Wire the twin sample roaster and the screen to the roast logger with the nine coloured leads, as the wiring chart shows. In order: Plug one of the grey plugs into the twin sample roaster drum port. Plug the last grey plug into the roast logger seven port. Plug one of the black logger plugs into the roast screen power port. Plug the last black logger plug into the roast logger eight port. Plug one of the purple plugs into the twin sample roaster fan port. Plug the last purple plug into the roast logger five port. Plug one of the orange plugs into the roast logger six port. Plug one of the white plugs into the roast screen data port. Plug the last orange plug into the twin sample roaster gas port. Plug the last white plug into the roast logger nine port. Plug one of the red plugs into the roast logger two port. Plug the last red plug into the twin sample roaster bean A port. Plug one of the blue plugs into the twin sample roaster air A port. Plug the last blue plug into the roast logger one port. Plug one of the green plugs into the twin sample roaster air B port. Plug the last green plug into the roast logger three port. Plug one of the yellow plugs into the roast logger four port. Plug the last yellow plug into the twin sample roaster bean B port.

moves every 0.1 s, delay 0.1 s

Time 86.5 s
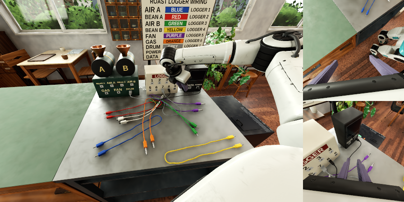C540 R549587385549579538562500422028e582520326 L383572240509597524593500464128e385536155 E471540

R514505495500518500500e491499503
R513508495500518500500e490501504
R512509495500518500500
R510512495500518500500
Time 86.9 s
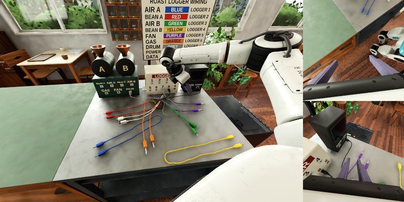C540 R556590383557579523538500407028e579521327 L383572240509597524593500464128e385536155 E471540

R508514495500518500500
R508514495500518500500
R507512496500515500500
R505510497500511500500
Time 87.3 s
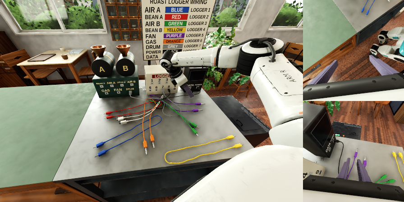C540 R560596381561579506510500401028e575525330 L383572240509597524593500464128e385536154 E471540

R503507498500507500500
R501503499500503500500
R500501499500501500500
hold
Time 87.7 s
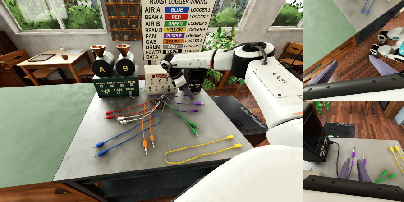C540 R561599380561579499498500400028e573527330 L383572240509597524593500464128e385536154 E471540

hold
R513505500500500500497
R525511500
R527515500
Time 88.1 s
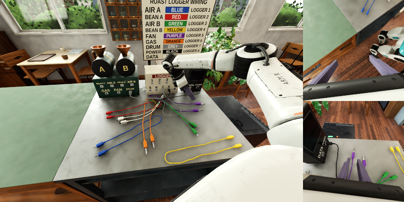C540 R565600380562579498498500400028e574528330 L383573240510597524593500464128e385536155 E471540

R523516500
R516516500
R509516500
R506516500
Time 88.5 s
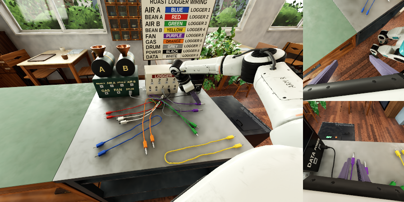C540 R574607380561579498498500400025e581530328 L383572240510597524593500464128e385536154 E471540

R504515500
R502509500
hold
hold
